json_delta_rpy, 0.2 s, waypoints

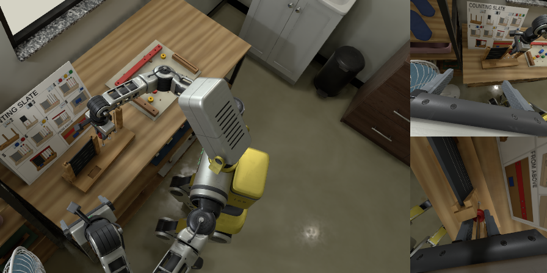R 506 -56 936, 1 3 -100, 91 -42 0, 25. L 397 302 1186, 52 -37 -77, -58 -81 0, 110. Base. Camera 177 506 2232, -5 -47 -88, -95 -25 18

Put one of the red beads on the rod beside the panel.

{"right": {"position": {"x": 0.1, "y": 0.2, "z": 0.2}, "grip": 0.37}}
